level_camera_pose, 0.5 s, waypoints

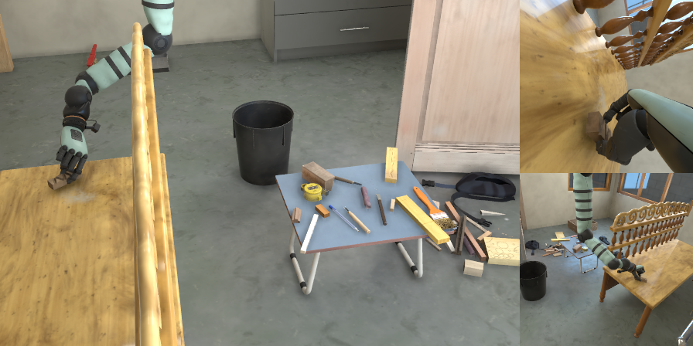R -562 912 1399, -46 78 -43, 58 -10 -81, 11, tips 13 28 124, 22 63 125, 5 45 62, -12 43 55, -28 40 51. Base. Camera 1330, -1 55 84, 100 2 0
R360728600454578457558490419011t500500500i500500500m500500500r500500500l500500500 B500500500

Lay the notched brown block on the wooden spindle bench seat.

R359731600454578457558490419013t502498500i500501500l500499501
